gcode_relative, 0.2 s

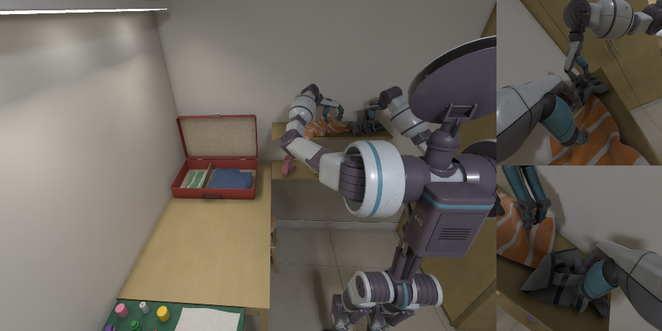R 846 -141 397, 1 0 -100, 99 12 1, 0, tips 21 48 154, 29 68 155, 6 69 152. L 864 75 428, 11 -24 -96, -14 96 -26, 56, tips 21 -20 154, 30 -97 155, 5 -96 154. Base. Camera -593 490 1056, 82 9 -56, 7 -100 -6

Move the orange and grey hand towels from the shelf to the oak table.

T2 G91 G1 X-1.8 Y0.0 Z0.8 A0.3 B1.0 C4.0 S66.6
T2 M100 (thumb) 0.0 5.0 0.0
T2 M100 (index) -0.9 -5.1 -0.4
T2 M100 (middle) 0.2 -5.4 -0.6
